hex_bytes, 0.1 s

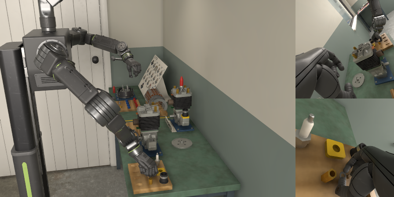R -8 759 1123, 0 100 0, 89 0 -45, 4, tips 14 26 90, 15 50 91, 5 37 60, -8 34 54, -18 33 49. L -83 462 1632, 17 95 -26, -51 31 80, 18, tips 14 -18 90, 14 -60 91, 5 -36 62, -8 -34 55, -18 -32 50. Base. Camera 776, -1 34 94, 100 2 0

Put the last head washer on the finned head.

7FF7FF7E2800800800FFF8008008008008008008018017EA800800800800800800800800800800800800C5B800800800800800800800800800800800800800800800800800800
